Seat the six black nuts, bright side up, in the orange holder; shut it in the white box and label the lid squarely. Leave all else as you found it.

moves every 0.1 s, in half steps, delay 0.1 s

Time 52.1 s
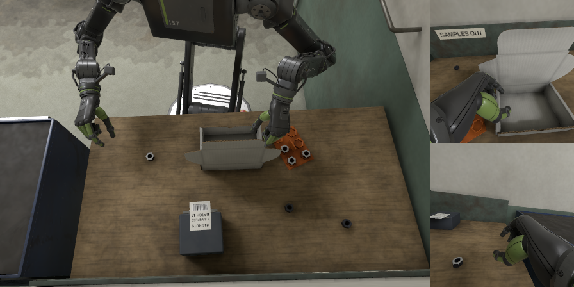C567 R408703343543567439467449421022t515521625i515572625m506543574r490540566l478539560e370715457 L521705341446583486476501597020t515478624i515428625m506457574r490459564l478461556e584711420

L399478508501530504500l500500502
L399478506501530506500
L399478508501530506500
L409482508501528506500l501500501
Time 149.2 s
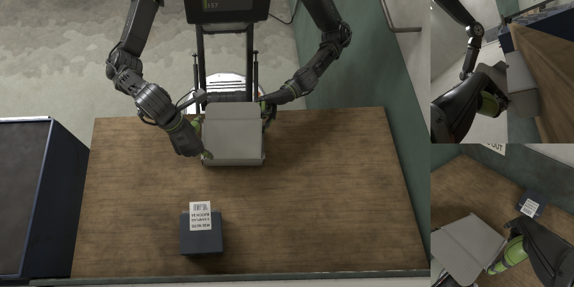C567 R487688334533583545527538411069t515489623i515603625m506544574r490540566l479539559e425677387 L527710351474527407595525481000t513465624i517453624m506455563r490457556l478458551e605717449

R518522496518522498500
R518524498516520498500
R518524498516520496500
R516524498518520496500
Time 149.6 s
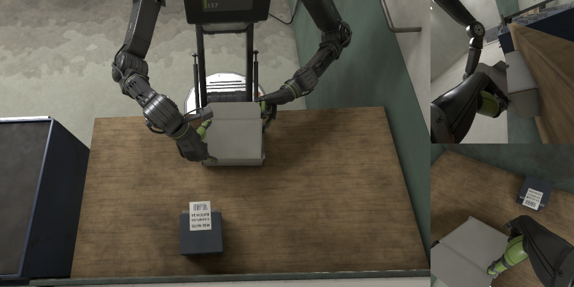C567 R492693333543575550514550414069t515489623i515603625m506544574r490540566l479539559e429680387 L527710351474527407595525481000t514465624i517453624m506455563r490457556l478458551e605717449

R518524498518520496500
R518524498516520498500
R516522498516520498500
R514518500514516498500
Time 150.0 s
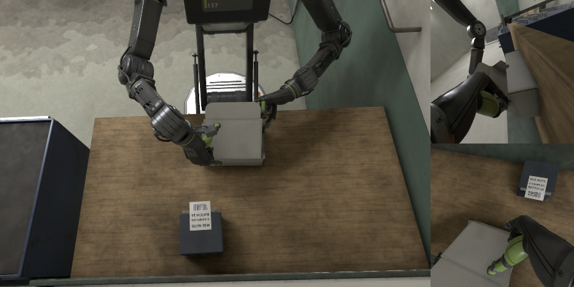C567 R496698333552567553503561421069t515489623i515603625m506544574r490540566l479539559e433682387 L527710351474527407595525481000t514465624i517453624m506455563r490457556l478458551e605717449

R510512502508510498500
R504504502504506498500
hold
hold
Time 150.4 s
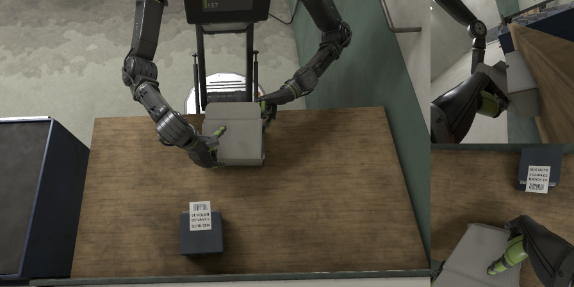C567 R499701333558562553497567426069t515489623i515603625m506544574r490540566l479539559e435683387 L527710351474527407595525481000t514465624i517453624m506455563r490457556l478458551e605717449

hold
hold
hold
hold
hold
hold
hold
hold
Lt511480493i503514494
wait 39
R496504502502502500500
R490510504502504500500
R486516508504506498500
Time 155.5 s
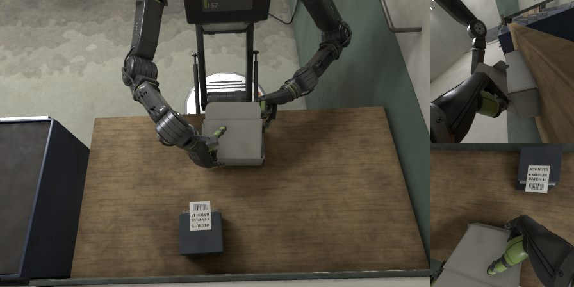C567 R499702333558561553496568426069t515489623i515603625m506544574r490540566l479539559e435684387 L527710351474527407595525481000t514465624i517452624m506455563r490457556l478458551e605717449

R484520510506506498500 Lt509485495i502510496
R488518508 Lt503495499i501503499
R496512506 L502500502t500501500i500499500
R500506504 L506502502t500503500i499497501
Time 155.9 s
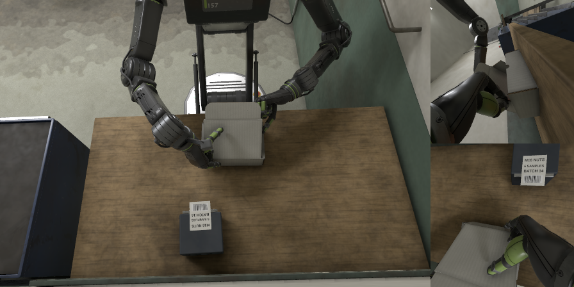C567 R496706334561559553494570429069t515489623i515603625m506544574r490540566l479539559e433687389 L527710351474527407595525481000t514465624i518452625m506455563r490457556l478458551e605717449

L508498504t501505500i499495501
L508486518t502509500i498484500m500501505r500500503l500501504
L503474532t501505500i497482499m500501506r500501503l500501503
L501468542t501499500i498487498m500500507r500502507l501502506
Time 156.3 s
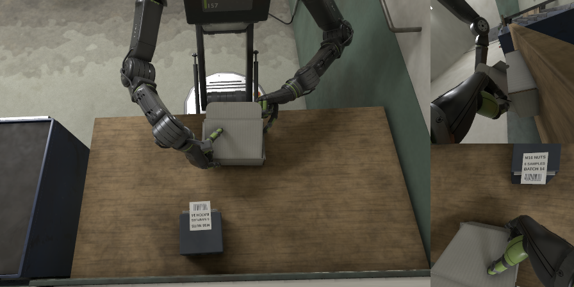C567 R496707334561559553494570429069t515489623i515603625m506544574r490540566l479539559e432687389 L529709352474528408595525481004t514470624i517447626m506455564r490457556l478459551e607716450

L499464542i499496500m500502504r500501503l500501503
L501468534510504498500t500496500i500503501m500501504l500500503
L502472522520510496500t500508500i500494501m500501503r500500502l500500502
L486470516532516495500t500516500i500486500
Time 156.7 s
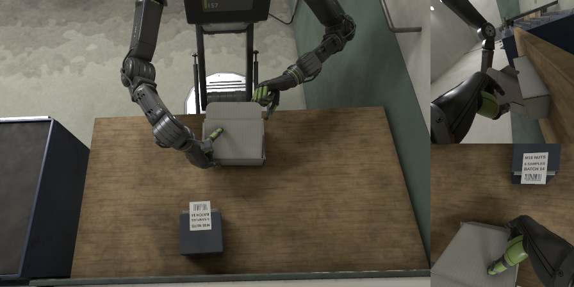C567 R496707334561559553494570429069t515489623i515603625m506544574r490540566l479539559e433687389 L529703360473531409595525480008t515470624i515435625m507458571r490459561l478460556e609715454

L468468513544520493500m500499502l501500502
L458468513550522491500r500500502e482478394
Rt500499500 L458468515550520491500r500500502
L460468517548514491500l500501501
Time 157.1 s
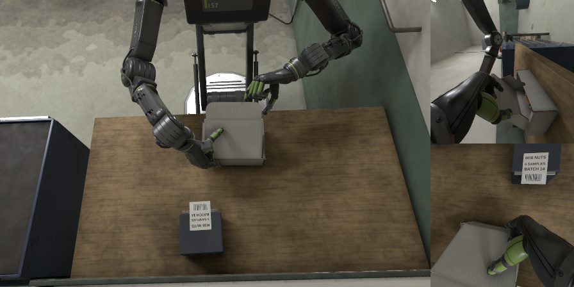C567 R496707334561559553494570429069t515489623i515603625m506544574r490540566l479539559e433687389 L523698364464557427593527475030t515485624i515421626m507457574r490459564l479460559e609710437

L464472517546508491500r500501501
Rt499500500 L468478517544500491500
L472480520542492491500r500500501
L476484520540484491500
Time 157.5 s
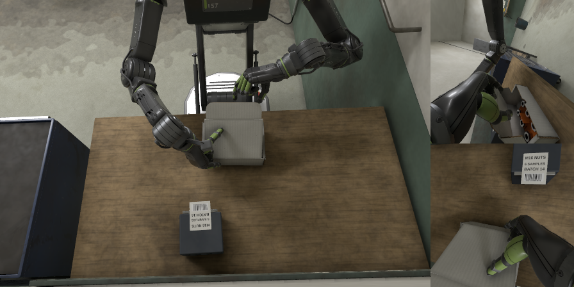C567 R496707334561559553494570429070t516488623i515603625m506544574r490540566l479539559e432687389 L515693368464581454593529479032t515486624i515421626m507457574r490460565l478461560e603703419

Rt499500500 L478488520540476489500
L482492520538468489500
L486492522534462489500
R500498504498498502500 L488496520532460491500
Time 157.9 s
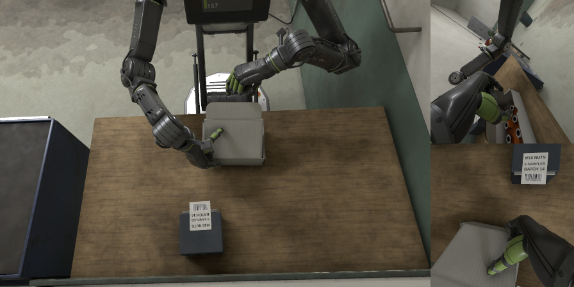C567 R496707334561559553494570429070t516488623i515603625m506544574r490540566l479539559e432687389 L511691373477594476597524504032t515486624i515421626m507457574r490460566l478461560e598698409

R500498506494498502500 L486498518532458493500
R500500508490496504500 L486500516532458495500
R500502508488496506500t498501500 L484502514530456498500
R502504508486494506500 L484504510526454504500
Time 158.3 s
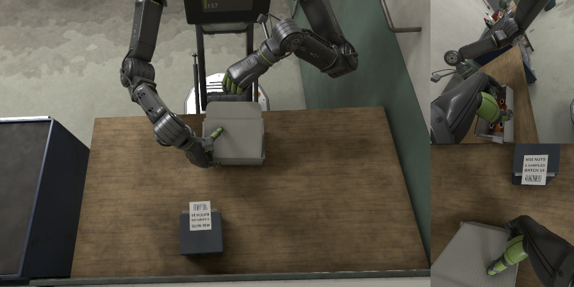C567 R496707334559562552494567426070t516488623i515603625m506544574r490540566l479539559e432688390 L509691377488599494591513539032t515486624i515421626m507457574r490460566l478461560e593695403

R502504510484494508500 L484504508524454508500
R502504510482494508500 L484508508524454510500e474524504
R502504510482494508500t497502500 L482510506522452512500e474528506
R500504508486496506500t497502500 L480510504522452514500
